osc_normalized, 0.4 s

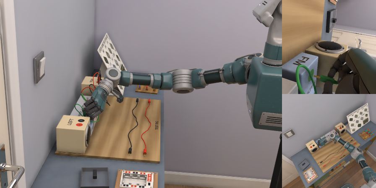R 751 -32 90, 73 38 -57, -46 89 0, 1, tips 18 35 106, 19 58 107, 6 45 63, -10 43 56, -22 42 51. Base. Camera 378 1306 776, 10 -92 -38, -99 -13 6

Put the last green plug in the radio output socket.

[0.001, 0.007, -0.044, 0.009, -0.001, -0.003, 0.99, 0.000, 0.000, 0.000, 0.000, 0.000, 0.000, 0.000, 0.000, 0.000, 0.000, 0.000, 0.000, 0.000, 0.000, 0.000, 0.000, 0.000, 0.000]
